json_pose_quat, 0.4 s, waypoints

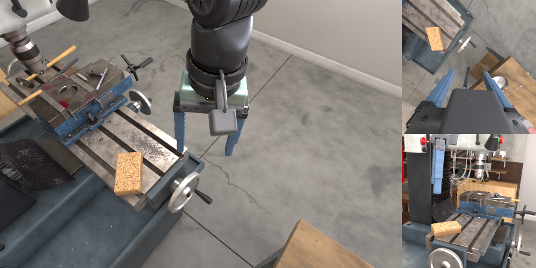R 187 437 473, 8 5 -100, -98 17 -7, 69. Camera 219 648 812, -7 -57 -82, -99 12 0
{"arm": {"position": [0.187, 0.437, 0.473], "rotation": [0.046, -0.643, 0.765, -0.007], "gripper": 0.069}}

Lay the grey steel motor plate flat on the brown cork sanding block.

{"arm": {"position": [0.207, 0.372, 0.484], "rotation": [0.040, -0.813, 0.581, -0.018]}}
